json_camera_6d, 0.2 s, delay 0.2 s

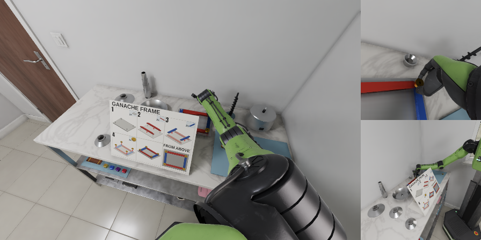R 193 -45 915, 0 67 74, 73 -51 46, 11, tips 12 30 125, 19 66 125, 7 45 70, -10 42 62. Base. Head -38 48. Camera 690, 0 -67 -74
{"arm": {"position": [0.193, -0.045, 0.915], "rotation": [-0.685, -0.544, 0.486, 0.729, -0.508, 0.459], "gripper": 0.011, "thumb": [0.012, 0.030, 0.125], "index": [0.019, 0.066, 0.125], "middle": [0.007, 0.045, 0.070], "ring": [-0.010, 0.042, 0.062]}, "base": [0.000, 0.000, 0.000], "head": [-0.663, 0.839]}

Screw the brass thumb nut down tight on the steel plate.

{"arm": {"position": [0.193, -0.045, 0.915], "rotation": [-0.684, -0.544, 0.486, 0.729, -0.507, 0.459], "gripper": 0.015, "thumb": [0.018, 0.025, 0.124], "index": [0.015, 0.071, 0.125], "middle": [0.007, 0.045, 0.070], "ring": [-0.010, 0.042, 0.061]}, "base": [0.000, 0.000, 0.000], "head": [-0.662, 0.839]}
